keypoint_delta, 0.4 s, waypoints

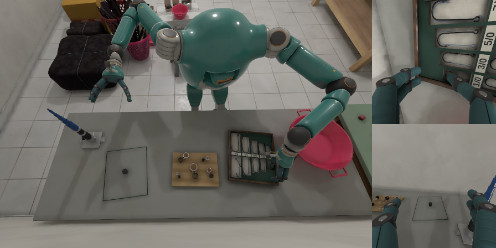R -323 581 404, 4 14 -99, -99 -12 -6, 126, tips 0 -75 146, 12 74 147, -12 74 147. L 397 787 135, -4 92 -38, 10 38 92, 50, tips 0 34 145, 12 -33 146, -12 -33 147. Base. Camera 1567, -1 90 44, 100 1 0

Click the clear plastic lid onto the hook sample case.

R500500500i500500500m500500500 L496501501501502504500499496t500500500i500500500m500500500 B500500500
